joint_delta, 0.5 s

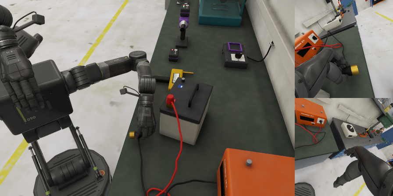R joints 150 7 -71 73 -81 113 -110, 368 27 1303, 0 0 -100, 100 0 0, 96, tips 15 -12 123, 21 106 124, 4 106 125, -13 107 122, -28 104 102. L joints -39 82 58 122 100 -55 5, 414 335 942, 7 -27 -96, -91 37 -17, 23, tips 10 -13 125, 27 -49 125, 2 -52 127, -12 -47 122, -28 -49 109. Torso joints 199. Camera 960 50 1731, -63 38 -68, 53 85 -1

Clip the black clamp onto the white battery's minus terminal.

L545485561534455415513485t507465492i493513494m502511495r500500500l500500500
